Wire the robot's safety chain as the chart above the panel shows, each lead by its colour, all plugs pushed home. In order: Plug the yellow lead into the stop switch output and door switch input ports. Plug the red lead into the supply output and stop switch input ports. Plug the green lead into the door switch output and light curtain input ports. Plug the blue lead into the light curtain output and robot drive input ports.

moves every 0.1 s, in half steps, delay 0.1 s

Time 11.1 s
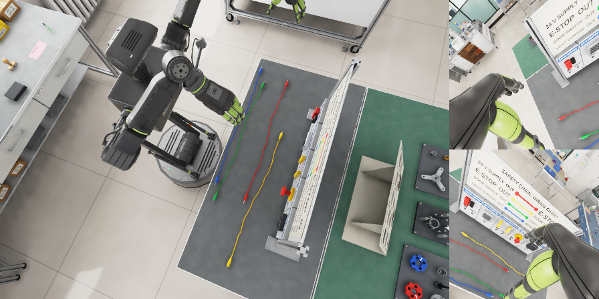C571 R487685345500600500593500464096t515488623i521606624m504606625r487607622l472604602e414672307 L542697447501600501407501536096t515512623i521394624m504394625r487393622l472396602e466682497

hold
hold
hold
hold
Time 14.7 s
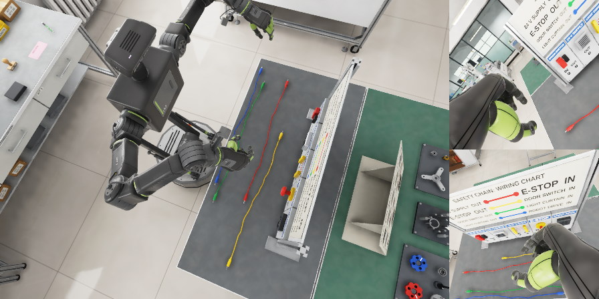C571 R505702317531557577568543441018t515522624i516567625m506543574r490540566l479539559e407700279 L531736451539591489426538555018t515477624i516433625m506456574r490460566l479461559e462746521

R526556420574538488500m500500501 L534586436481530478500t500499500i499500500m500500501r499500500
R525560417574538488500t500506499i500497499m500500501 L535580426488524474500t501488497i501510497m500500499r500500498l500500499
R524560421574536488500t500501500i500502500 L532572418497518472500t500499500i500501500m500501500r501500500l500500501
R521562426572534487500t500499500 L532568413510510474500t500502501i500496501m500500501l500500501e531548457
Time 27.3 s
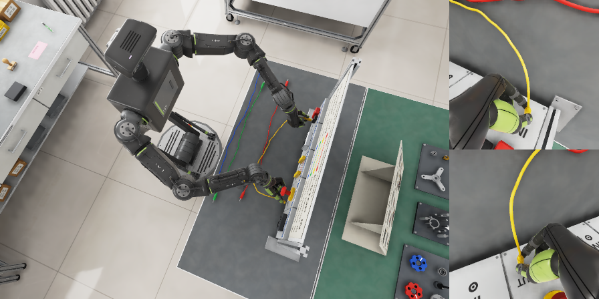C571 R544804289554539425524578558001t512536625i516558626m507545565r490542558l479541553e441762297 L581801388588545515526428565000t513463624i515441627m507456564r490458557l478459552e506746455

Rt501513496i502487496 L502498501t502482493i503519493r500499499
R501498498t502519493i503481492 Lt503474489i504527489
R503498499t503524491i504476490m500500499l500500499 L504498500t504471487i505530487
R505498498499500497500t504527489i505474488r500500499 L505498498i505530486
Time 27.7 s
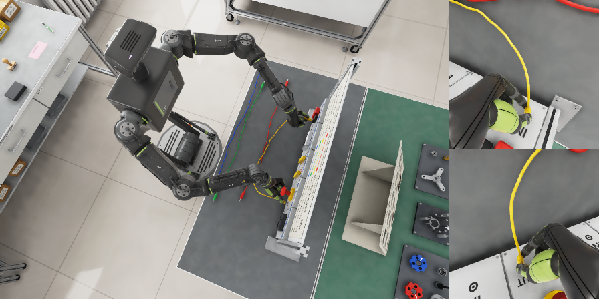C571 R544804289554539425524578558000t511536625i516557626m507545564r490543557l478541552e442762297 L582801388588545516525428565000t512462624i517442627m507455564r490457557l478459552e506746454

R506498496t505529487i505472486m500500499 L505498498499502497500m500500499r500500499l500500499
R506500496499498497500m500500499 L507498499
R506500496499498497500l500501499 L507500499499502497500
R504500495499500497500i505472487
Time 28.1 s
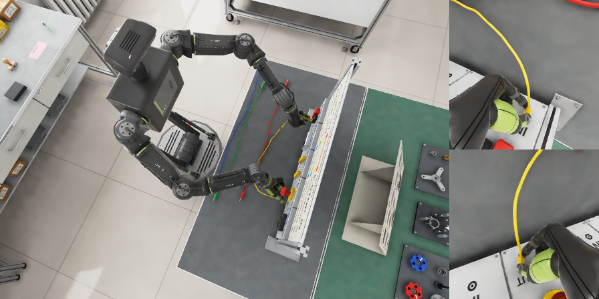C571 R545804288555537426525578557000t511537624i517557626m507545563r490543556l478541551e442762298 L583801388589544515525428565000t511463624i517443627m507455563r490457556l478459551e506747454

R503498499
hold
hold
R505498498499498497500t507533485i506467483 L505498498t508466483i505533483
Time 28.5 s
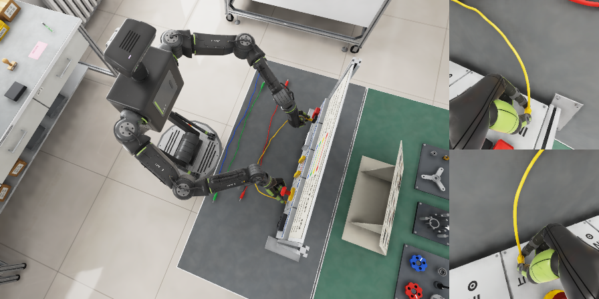C571 R545804288555537425525578557000t511537624i516557626m507545563r490543556l478542551e442763298 L583801388589544514525428565000t511463624i517443627m507455563r490457556l478459551e506747454

R508500497498498495500t508534484i507466482 L508498497501500498500t508465482i505534482
R511500494 L511498496499500497500
R512498492 L515498496t508466483
R514496493 L518498495
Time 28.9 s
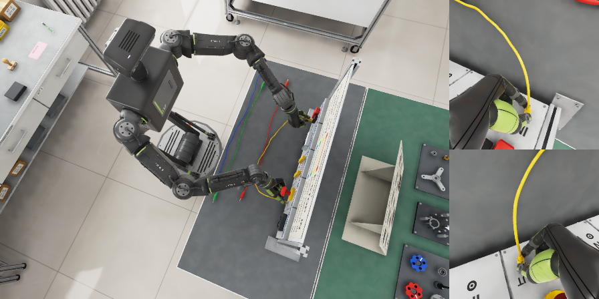C571 R545804288557535425527578557000t511537624i516557626m507545563r490543556l478542551e442763298 L583801388589543515524428565000t512462624i517442627m507455563r490457556l478459551e506747453

R517496492 L518498495
R519496491 L520496494
R520496490499498497500 L522496495
hold
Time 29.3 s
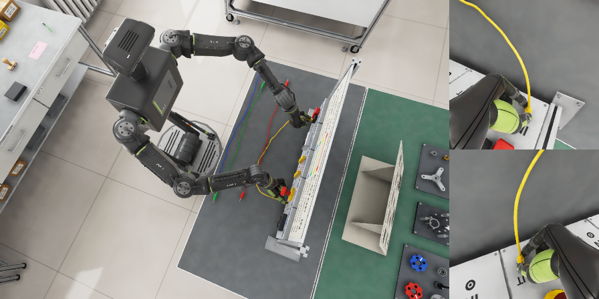C571 R547804287557535426526578557000t512537624i516557626m507545563r490543556l478542551e443763299 L584801387589544515525428565000t513462624i517442627m507455563r490457556l478459551e506747451

Lt506467484i506537480
hold
hold
R504498495t503518494i503482493 L506500501t503482493i503520492e501494503
R496502500t499500500i500499500 L499502502t500499500i501500500e499494511
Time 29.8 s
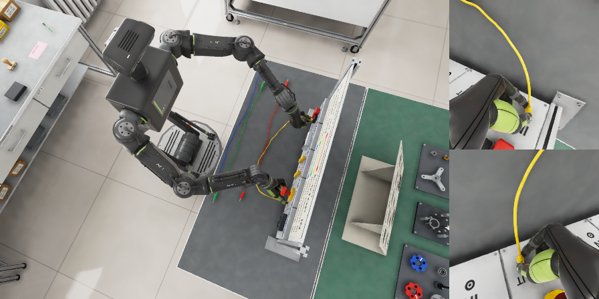C571 R546804288557535426527578557000t512537624i517557626m507545563r490543556l478542551e442763299 L584801387589543514524428565000t513462624i519442627m507455563r490457556l478459551e506747452

R496502500t500498500i499502500 L498502504t500502500i498498500e502496505
R493500501t501496500i499504500 L496502505t499504500i495496499
R482494509t502492499i499510499m500500502r500499502l500499501 L481494507t500509500i497491499m500501503r500501502l500501501
R467488520500502500500t503490499i499510499m500499505r500499504l501498505 L465486513500498500500t502512499i498490498m500501507r500503503l501502505
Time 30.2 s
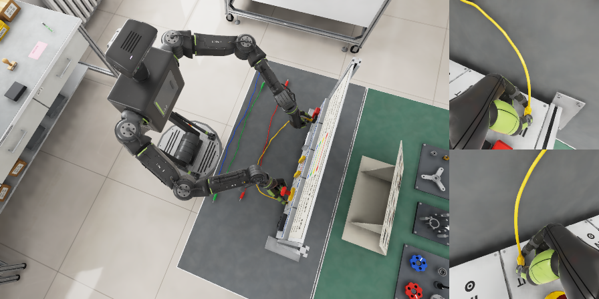C571 R545804288557534426527578557007t513531625i516562626m507545564r490542557l478542551e440764297 L583802387589543514524428565007t513468624i517437626m507455563r490458556l478459551e506746455

R450480527503510495500t502494500i499506500m500499504l501499503 L453480525495490497500t502508500i499494499m500503505r500502506l501501504
R442478530506520487500i499502500m500499507r501497504l501499505 L447478537489482495500t501503500m500500506r500501504
R442480530509534480500t501501500r500499505l501499504 L449480547484470492500t500499500i499501500m500500505l500501504
R443482528512544475500m499500505r500499505 L455484554477458492500r500500502l500501504
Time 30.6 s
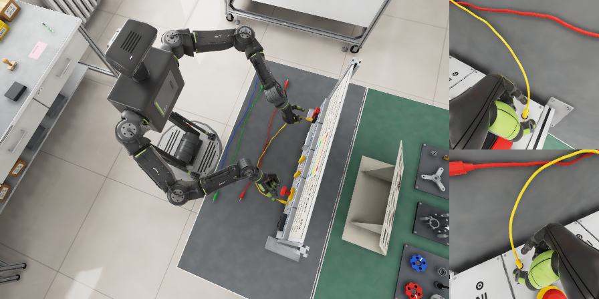C571 R533800294549533419542572555016t515525624i515569626m507543571r490540563l479540557e433767292 L573797395588541523512433573016t515475624i515431625m507457572r490460562l478460556e504745467

R443482524513548473500i500499500l500500502 L462486564474454490500t500499500r500500502
R442482521511548472500 L466484568474454490500m500500501r500500502l501500502
R441482517512548470500l500500501 L470486574476454491500r500500502
R442484515514548471500m500500501 L474488579476454489500r500500502
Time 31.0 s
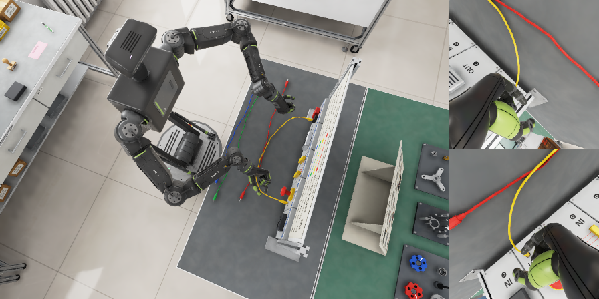C571 R520796298525533409574555540015t515526624i515568626m506543573r490540566l479540559e429774293 L565795411580541544480449584015t515474624i515432625m507457573r490460564l479461559e500748479

R446486512514548471500 L479488578475452488500r500500502
R451488510513550473500e502520519 L483490578475452488500
R455488506513550473500 L490492575475454488500
R461488504511548472500 L493494572476454491500
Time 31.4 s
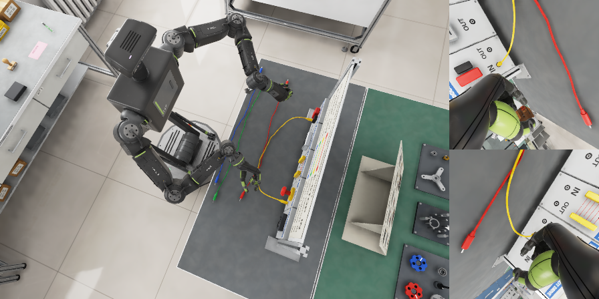C571 R508794300499541409594533513015t515526624i515568626m506543574r490540566l479539559e428779297 L561793429565546561447469579015t515474624i515432625m507457574r490460566l479461560e495751489

R467492500511548472500 L496494566476454491500e487500523
R472494498514548471500 L500494557475454488500
R480496495514548471500 L504496548475454488500
R487496494513546473500 L509500537476456491500
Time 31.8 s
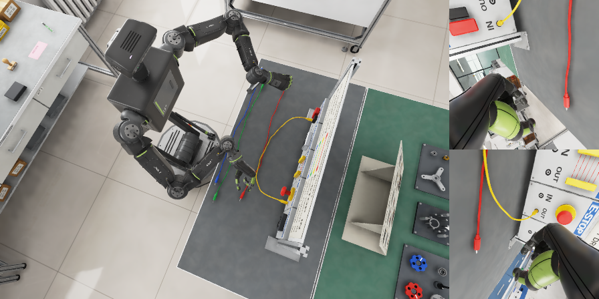C571 R501793300477552418597511480015t515526624i515568626m506543574r490540566l479539559e430784303 L560793443545555570421489560015t515474624i515432625m507457574r490460566l479461560e492752493

R494498493511542476500 L511502525480460491500
R501500494509534480500 L510500511482466492500
R503500493507524485500 L507500503487476494500
R503500495502516490500 L504500500493484497500
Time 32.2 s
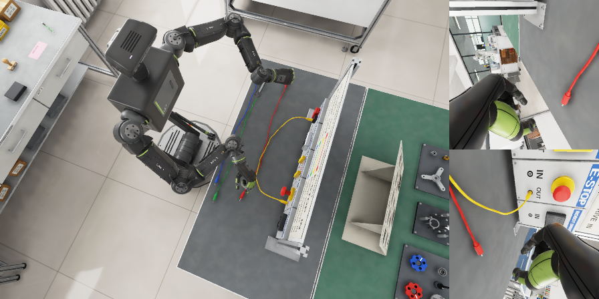C571 R501794299465563430589499455015t515526624i515568626m506543574r490540566l479539559e433785308 L562794447530563572408501538015t515474624i515432625m507457574r490460566l479461560e493754490

R501500498501508494500 L501498498496492498500
R498498499
R496498498500500500500
hold
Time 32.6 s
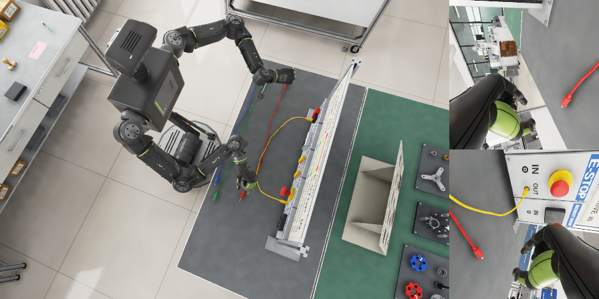C571 R501794299464564432588497452015t515526624i515568626m506543574r490540566l479539559e434785309 L563794447528564572406502535015t515474624i515432625m507457574r490460566l479461560e494755489

hold
R498498499
hold
L497496496
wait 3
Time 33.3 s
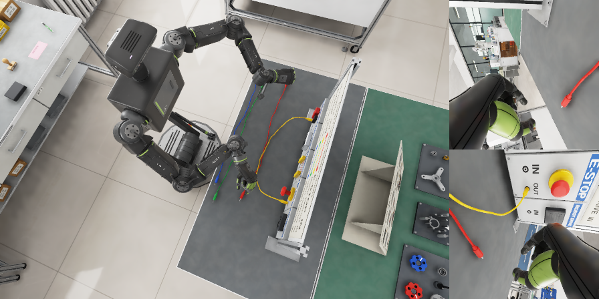C571 R501794299464564432588497452015t515526624i515568626m506543574r490540566l479539559e434785309 L563794446528564572406502535015t515474624i515432625m507457574r490460566l479461560e494755489

R497520496 L500516500
R496544494 L501538498498500499500
R496564494 L502558496
R496572494503500499500e476518504 L504564495e500522485
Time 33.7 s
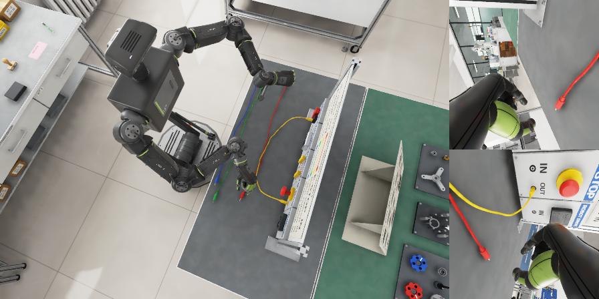C571 R501803298464564432588498452015t515526624i515568626m506543574r490540566l479539559e431788310 L564802446528564571406502535015t515474624i515432625m507457574r490460566l479461560e493758488

R495568496 L502560496e500520485
R497556496501498498500 L499550497499500497500e500520487
R496544498 L496540500
R496532498 L498528499
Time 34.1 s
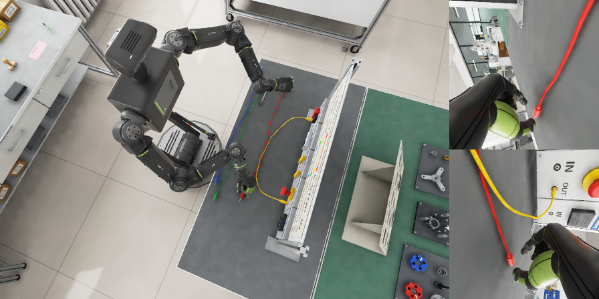C571 R501816298465565432588498453015t515526624i515568626m506543574r490540566l479539559e427792311 L564814446529564571406503535015t515474624i515432625m507457574r490460566l479461560e493762486

R498522499500500500500 L498518499500500500500
R497512501 L498510499
R497506501
Lt501500500
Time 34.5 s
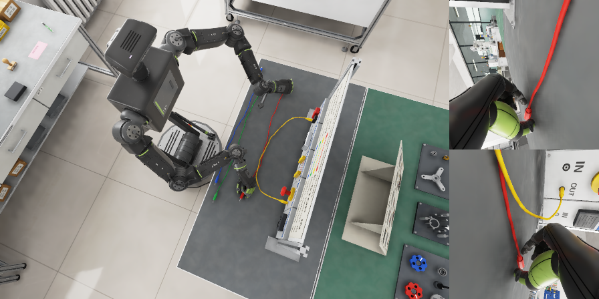C571 R501819298465564432588497452014t513526624i515568626m506543574r490540566l479539559e427793311 L564817446529564571406503535015t514474624i515432625m507457574r490460566l479461560e493763485

hold
Rt503499501 L498500499
R497502496t503504501i501493500 Lt501496500i500505500
R495500496t502504501 L497498501
R494498495t502506500i501493500 L498496504i501505500
R495498496t502507499i501492499 Lt502496500i501505500
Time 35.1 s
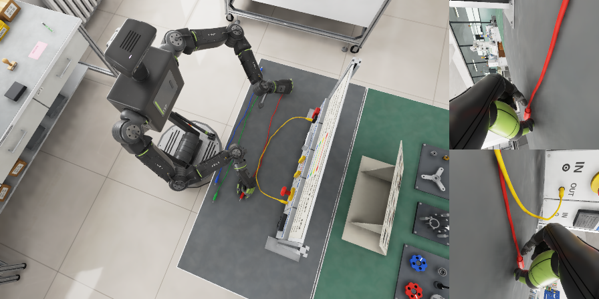C571 R501819298465564432588497453011t513528625i515564626m506543574r490540566l479539559e427793311 L564817446529564571406503535011t514472624i515436625m507457574r490460566l479461560e493763485

Rt501507499i500492499 Lt501496500i500505500
R496504498499500497500t501505500i501493500 L498504499499500497500i500506500
R496510500497500492500t501502500 L496510500497500492500t501496500i501506500
R496516500495500491500t502510497i502489496m500500499r500501499l500500499 L496514500497500492500t501496500i501506500
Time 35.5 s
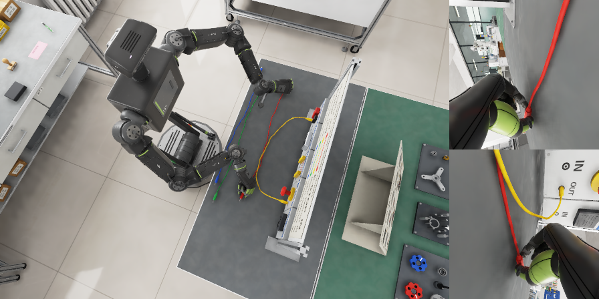C571 R501819298466565431588495453002t514533625i516558626m506543574r490540566l479539559e426793311 L564817446530564571406505535005t513469624i515440626m507457574r490460566l479461560e492764485

R496520498496500494500t504520492i504479490m500500497r500500497l500500497 L496518500496500494500t502495500i501508499
Rt506528488i506470484l501500497 Lt502495500i501509499
Rt506526488i506471485m500500497r500500497 L497518501t503494500
Rt506526489i506470485m500500497r500500497l501501498 Lt504494499i502511497
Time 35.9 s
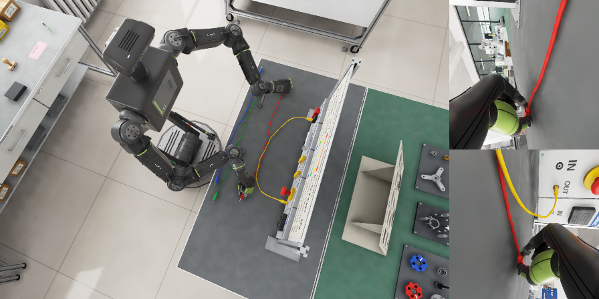C571 R501819298470564429587489453000t512537623i516558626m506543571r490540563l479539557e425794311 L564817446533564570407511534002t511466625i515441627m507457574r490460566l479461560e492765485

Ri506470485m500500497l501501498 Lt505483494i504521492m500500498r500500498l500499498
Rm500500497r500500497l500500498 Lt507473488i506532485m500500497r500500497l500500497
Rt506527488m500500497l500500498 L497518501t507471487i507535482m500500497r500500497l501500497
Rm500500497r500501497l500500498 Lt506471487i507535482m500500497r500500497l501500497
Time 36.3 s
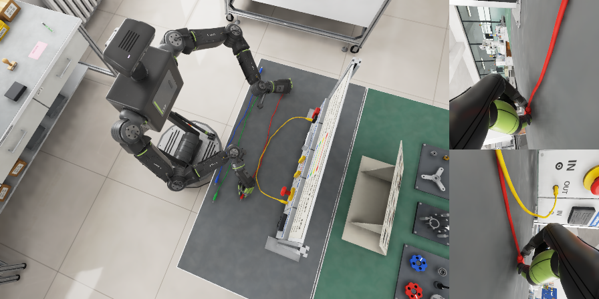C571 R501819297470564429587489453000t512537623i516557626m506544568r490540560l479540554e425794311 L564817446534564569407512534000t512463624i516443627m507457571r490460564l479461557e492765485

R496514498t506524490i506472487m500500497l500501498 L496514500t506474489i506533484m500500497r500500497
R499492502503498504500t506520492i505476489m500500497l500501498 L494492493t506478491i506529487m500500497r500500497l500500498
R502468505503494504500t505518494i504478491r500501499 L492468485504504506500t506481493i505527489m500500497r500500497l500500498
R506452507499482506500t504516494i504480492m500501498l500501499 L490452473511518505500t505482494i504524491m500500497l500499498
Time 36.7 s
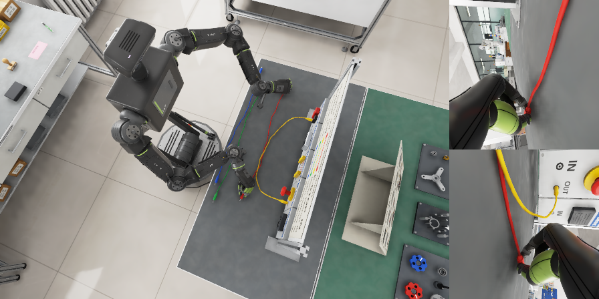C571 R501818298470564429588491454000t513536623i516557626m506544564r490541557l478541552e425793311 L564816445533564570407510535000t512464624i516443627m507457568r490460560l479461555e492764486

R502452510498468510500t502510497i502487495r499501499 L483452466518530508500t504488496i503516494m500500497r500499497l500499498
R503458512497456512500t502505498i498492497r499501499e482480458 L476458451525540512500t503492498i501511496l500499498
R509462513496448514500t503505499i497493497e482474454 L477460436529544514500i500510497m500499499r499499499l500499499
R516466514495446515500t504508498m500500501r500501500l500500501 L475466420530546516500i501509497r499498500
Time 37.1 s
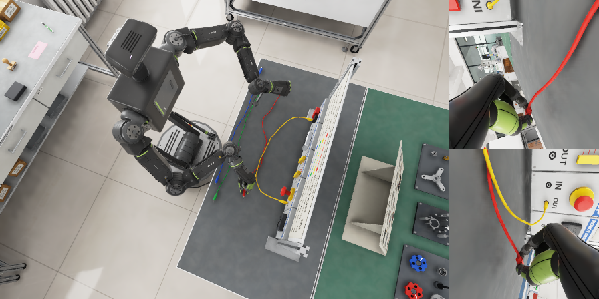C571 R503808300485560422598497480002t512534624i516557626m506545563r490542556l478542551e422789302 L561807436546556569418496557001t512467625i516444627m507457564r490459557l479459552e494759485

R518470513495446515500t503510498i501492498 L475470411530546516500e526476463
R521474512495446515500t502511497i501491497 L473474406531548514500t503489497i502510497m500500501l500500501e528474454
R524476511496448514500t502512496i502489496l501500500 L473476401531548514500
R526480510496448514500t501512496i502487495m500500499 L475482398530546516500t503488497i501511497
